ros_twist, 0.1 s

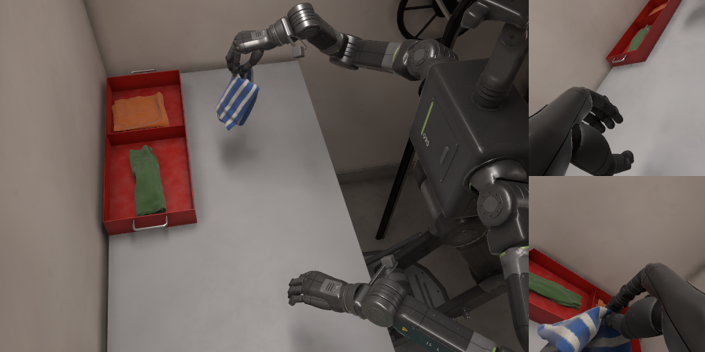R 497 -347 331, 42 -1 -91, 91 -3 42, 0, tips 14 37 125, 21 50 126, 9 52 126, -12 47 122, -28 49 109. L 403 243 154, 21 -15 -97, -76 60 -26, 40, tips 15 -19 124, 21 -74 125, 4 -74 126, -12 -75 122, -28 -77 109. Base. Camera 583 721 1234, -9 -61 -79, -99 15 0

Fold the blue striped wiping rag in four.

right_twist: {linear: {x: 0.000, y: 0.000, z: 0.000}, angular: {x: 0.00, y: 0.00, z: 0.00}}
right_gripper: {position: 0.000}
right_thumb: {thumb_x: 0.000, thumb_y: 0.000, thumb_z: 0.000}
right_index: {index_x: 0.000, index_y: 0.000, index_z: 0.000}
right_middle: {middle_x: 0.000, middle_y: 0.000, middle_z: 0.000}
right_ring: {ring_x: 0.000, ring_y: 0.000, ring_z: 0.000}
right_little: {little_x: 0.000, little_y: 0.000, little_z: 0.000}
left_twist: {linear: {x: 0.000, y: 0.000, z: 0.000}, angular: {x: 0.00, y: 0.00, z: 0.00}}
left_gripper: {position: 0.040}
left_thumb: {thumb_x: 0.000, thumb_y: 0.000, thumb_z: 0.000}
left_index: {index_x: 0.000, index_y: 0.000, index_z: 0.000}
left_middle: {middle_x: 0.000, middle_y: 0.000, middle_z: 0.000}
left_ring: {ring_x: 0.000, ring_y: 0.000, ring_z: 0.000}
left_little: {little_x: 0.000, little_y: 0.000, little_z: 0.000}
cmd_vel: {linear: {x: 0.000, y: 0.000}, angular: {z: 0.00}}
